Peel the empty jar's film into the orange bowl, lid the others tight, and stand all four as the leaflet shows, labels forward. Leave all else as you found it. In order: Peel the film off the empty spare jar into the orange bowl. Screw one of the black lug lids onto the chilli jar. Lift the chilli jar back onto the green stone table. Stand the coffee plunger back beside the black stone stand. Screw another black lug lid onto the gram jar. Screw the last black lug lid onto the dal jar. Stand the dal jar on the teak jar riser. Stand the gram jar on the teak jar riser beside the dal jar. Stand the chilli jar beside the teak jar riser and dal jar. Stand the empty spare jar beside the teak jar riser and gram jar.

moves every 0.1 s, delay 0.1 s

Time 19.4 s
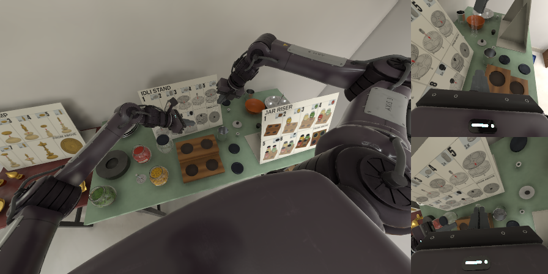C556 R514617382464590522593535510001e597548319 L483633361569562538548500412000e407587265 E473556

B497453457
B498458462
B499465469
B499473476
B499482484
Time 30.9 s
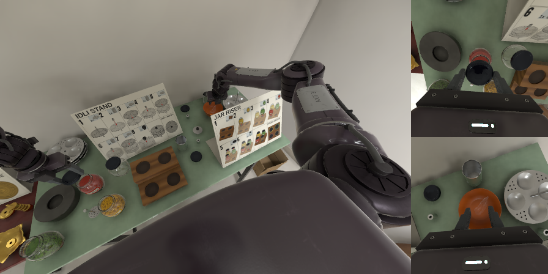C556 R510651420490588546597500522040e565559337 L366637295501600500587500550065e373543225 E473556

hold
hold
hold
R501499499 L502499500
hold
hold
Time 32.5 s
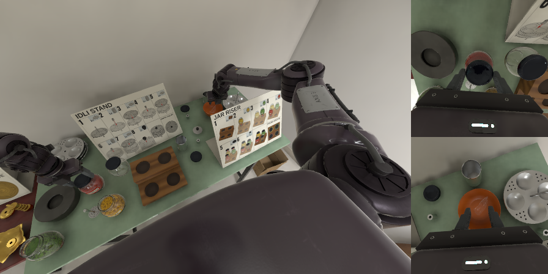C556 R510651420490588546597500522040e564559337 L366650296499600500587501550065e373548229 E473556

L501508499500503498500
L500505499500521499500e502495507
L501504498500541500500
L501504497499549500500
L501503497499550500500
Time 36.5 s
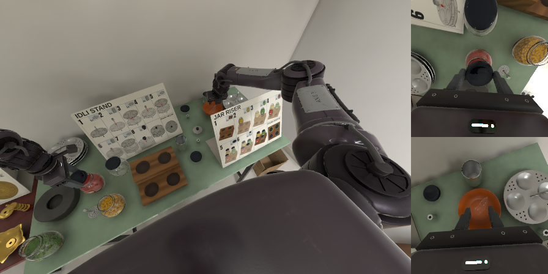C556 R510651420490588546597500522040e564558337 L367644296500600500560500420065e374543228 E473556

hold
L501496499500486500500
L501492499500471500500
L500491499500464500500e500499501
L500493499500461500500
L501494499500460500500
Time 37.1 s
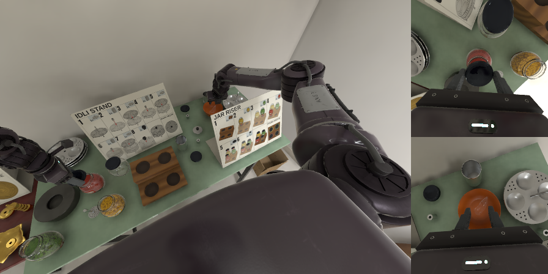C556 R510651420490588546597500522040e564559337 L367642296500600500585500447065e373543227 E473556

L501495499500459500500
L500494499500460500500
L500494499500461500500
L500493499500463500500
L501492499500469500500
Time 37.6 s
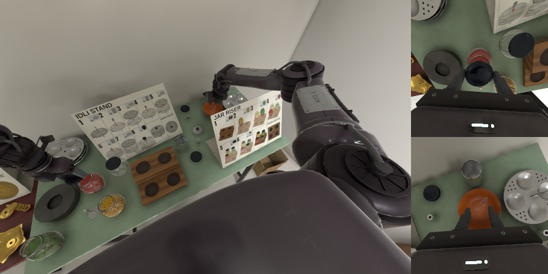C556 R510651420490588546597500522040e564559337 L367639296500600500598500521065e373546226 E473556

L501494499500482500500
hold
hold
L501512501
L502524502e502507512
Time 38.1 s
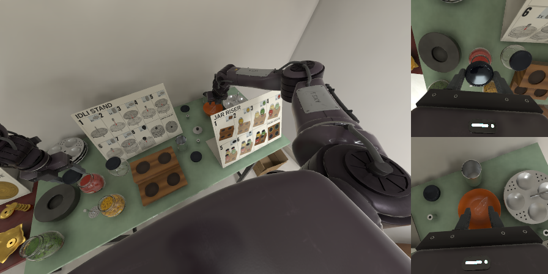C556 R510651420490588546597500522040e564559337 L367637296500600500587500550065e373546225 E473556

L501525501e501507510
L500520500501500501500e501508507
L501515498e500506505
L501510499
L501508499
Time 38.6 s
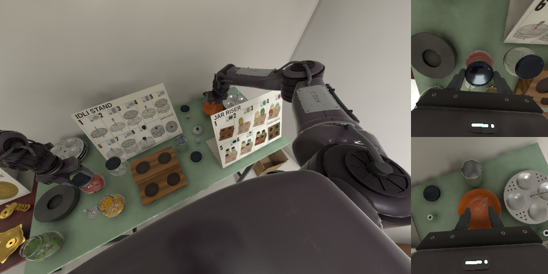C556 R510651420490588546597500522040e564559337 L367649296500600500587500549065e373550228 E473556

L501507499
L500504499
L500504498500503500500
L500504499500521500500
L500504498499540500500
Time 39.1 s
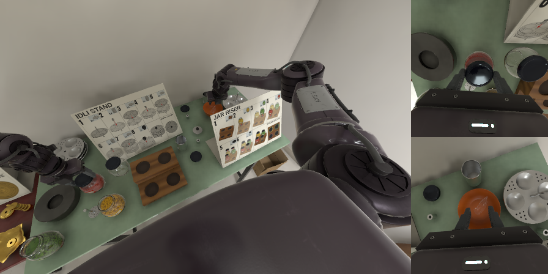C556 R510651420490588546597500522040e564559337 L367651297500600501588500548065e373551229 E473556

L500504498499549501500
L500504497499550501500
L500504496499550500500e502492508
L500504496499551500500e502491508
L500504497500551501500e502498506
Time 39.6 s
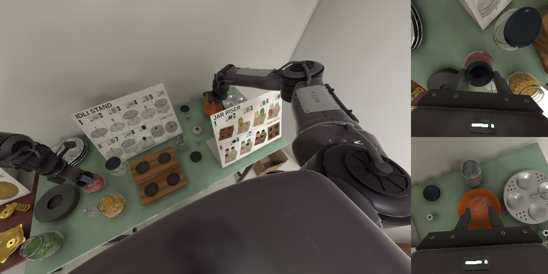C556 R510652420490588546597500522040e564559337 L367651297500600501593500464065e373547231 E473556

L500504497500547501500e501500504
L500504496499529500500e501501504
L500504497500510500500
hold
hold
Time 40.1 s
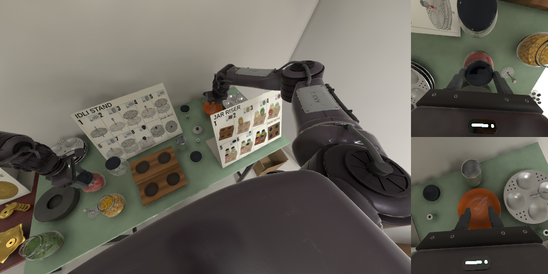C556 R510651420490588546597500522040e564559337 L367651297500600501553501415065e374545232 E473556

L500503497500509500500
L500503497500517500500
L500504498499519500500
L500504498499520501500
L500503498500520501500
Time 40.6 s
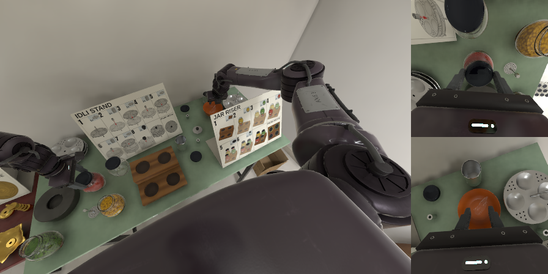C556 R510651420490588546597500522040e564559337 L367651297500600500536500407065e374544232 E473556

L500503497500518500500
L500503497500512500500
L499503497
hold
hold
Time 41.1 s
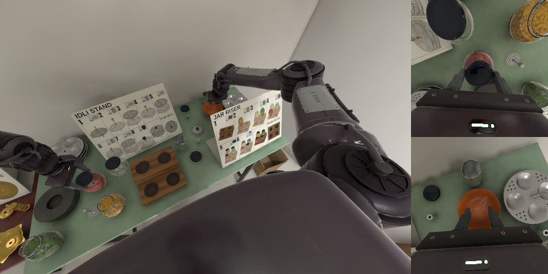C556 R510651420490588546597500522040e564559337 L367651297499600501511501401065e374543232 E473556

L499499497
L499495497
L500491498
L501489498500497500500
L501492499500480499500
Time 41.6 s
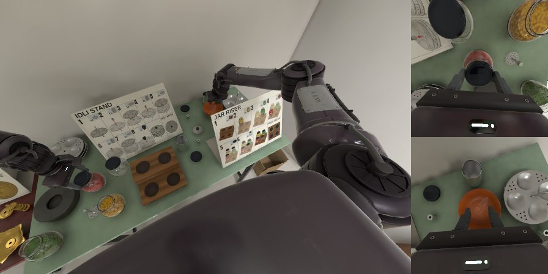C556 R510651420490588546597500522040e565558337 L367649296499600501511501401065e375542231 E473556

L501496500500462499500
L501499500500454500500
L500499500500453500500
L501499500500453500500
L501499500500453500500e500505503
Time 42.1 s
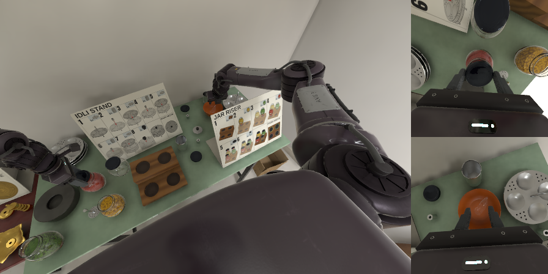C556 R510651420490588546597500522040e564558337 L367647297500600500576500436065e374545229 E473556

L501498500501454500500
L501498500501454500500
L501499499500453500500
L501499500500453500500
L501499500500453500500
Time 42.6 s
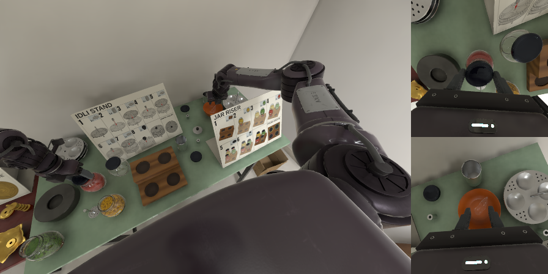C556 R510651420490588546597500522040e564559337 L367647297500600500598500520065e373549228 E473556

L501499499500456500500e501503504
L501498499500473500500
hold
hold
L500500499500500500500
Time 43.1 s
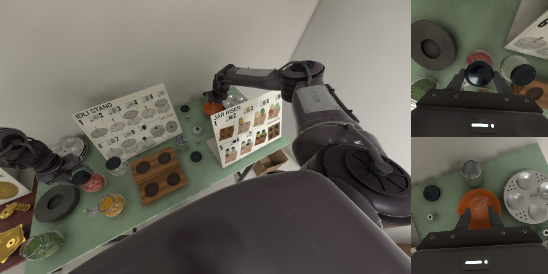C556 R510651420490588546597500522040e564559337 L367647298500600500575500566065e373550228 E473556

L500500499501500499500
L501502499503500497500
L501504498504500494500
L501505498505500492500
L501505499505500493500
L501505499504500496500
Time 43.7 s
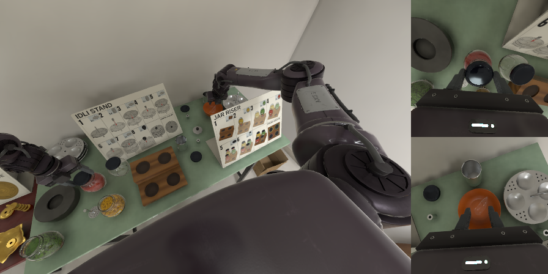C556 R510651420490588546597500522040e564559337 L367649297508600505575491566065e373552225 E473556

L501505499
L501505500
L501505499500504500500
L501504498499521500500
L501503499499540501500
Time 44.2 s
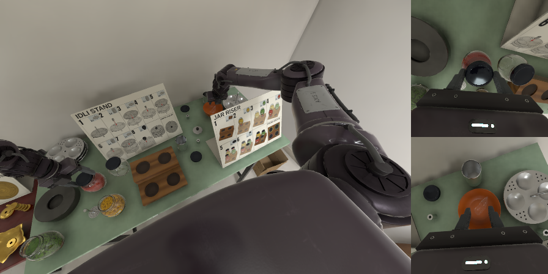C556 R510651420490588546597500522040e564559337 L367652298512599509576485563065e372553224 E473556

L501501500500548500500
L501501499500550500500
L501502498500550500500
L500502498500550500500e508490526
L501502498500551500500
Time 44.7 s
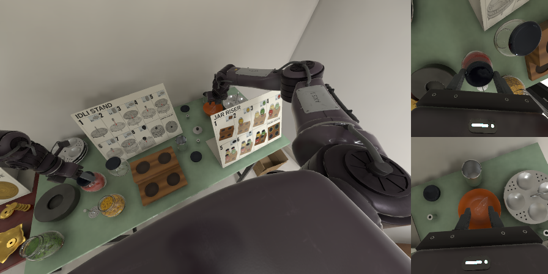C556 R510651420490588546597500522040e564559337 L367652298513599496598486483065e375551234 E473556

L501502498500547500500
L500502498500529500500
hold
L500501498
hold
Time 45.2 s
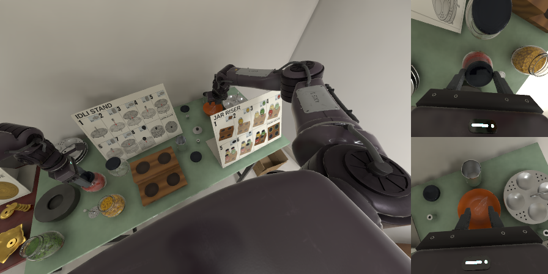C556 R510652420490588546597500522040e564559337 L367653297509599489568486428065e377547241 E473556

L500501498500500500515
hold
hold
hold
hold
hold
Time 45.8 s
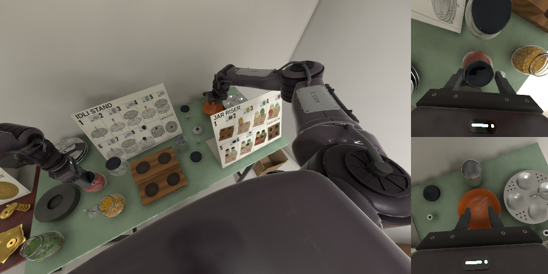C556 R510652420490588546597500522040e564559337 L368653297509599489568486428079e377547241 E473556

L501499498500497501500
L501499499502481504500
L501499500504464506500
L500498499505456507500
L500498499505458507460
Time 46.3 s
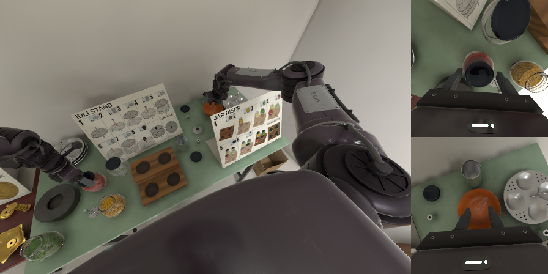C556 R510652420490588546597500522040e564559337 L368653297505600495591493458080e376548236 E473556

L500499499503475505460
L501500499501492502460
hold
L501499500500500500460
L501499499500500500490
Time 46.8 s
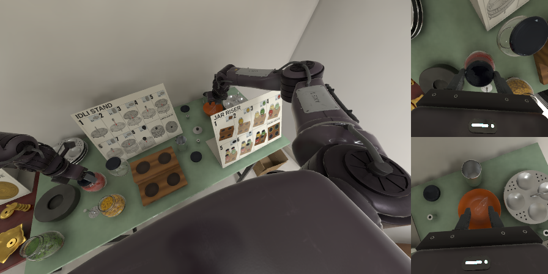C556 R510652420490588546597500522040e564559337 L368653297500600500599500488065e374550231 E473556

L501499499501500500490
L501500499501500500490
L501501499500504500500
L501501499500522500500
L500501499500542500500
